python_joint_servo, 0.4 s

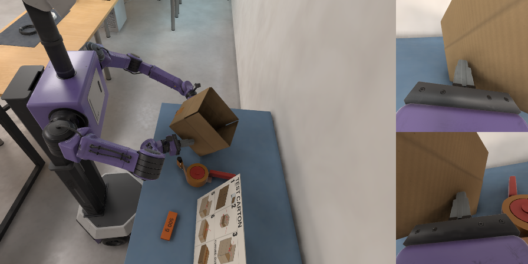R joints 84 22 44 110 -54 100 107, 521 -48 119, 96 23 -14, 21 -97 -11, 0. L joints 40 45 120 71 148 47 -115, 618 157 122, 46 -88 -14, -88 -47 10, 0. Torso joints 796. Base. Camera 415 -776 1054, 12 64 -76, 99 -11 6
right.servo_j([1.462, 0.385, 0.767, 1.915, -0.942, 1.741, 1.869])
right.gripper.move(0.000)
left.servo_j([0.700, 0.783, 2.088, 1.240, 2.575, 0.828, -2.012])
left.gripper.move(0.000)
torso.move(0.796)
base.move(0.000, 0.000, 0.000)

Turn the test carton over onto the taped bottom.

right.servo_j([1.421, 0.503, 0.911, 2.013, -0.468, 1.280, 2.143])
left.servo_j([1.009, 0.913, 1.646, 1.369, 2.279, 0.778, -1.248])
torso.move(0.795)
